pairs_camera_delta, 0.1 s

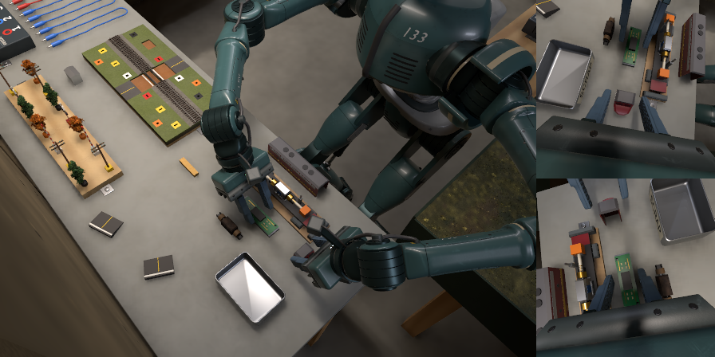R -20 66 855, 30 78 54, -74 55 -39, 42. L 76 140 788, -42 7 90, 73 -56 39, 50. Camera 789, 4 -54 -84

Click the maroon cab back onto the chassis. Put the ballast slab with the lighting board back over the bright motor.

R: position x=-2 y=+5 z=+11 rotation rx=+0.0 ry=+0.1 rz=+0.2 | L: position x=+0 y=+13 z=+21 rotation rx=-0.4 ry=+0.5 rz=+0.2
